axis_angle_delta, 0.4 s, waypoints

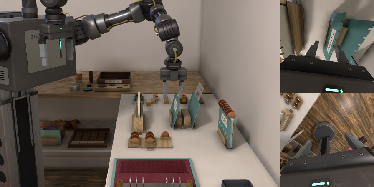R 353 -160 342, 0 0 -100, 0 -100 0, 110. L 565 305 128, 0 0 -100, 85 52 0, 56. Camera 1223 -1036 570, -50 82 -28, 85 52 0

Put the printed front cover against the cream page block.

right position: 0.0 0.0 0.0
left position: 0.0 0.0 0.0; rotation: -0.01 0.02 1.00 0.3; gripper: 1.2
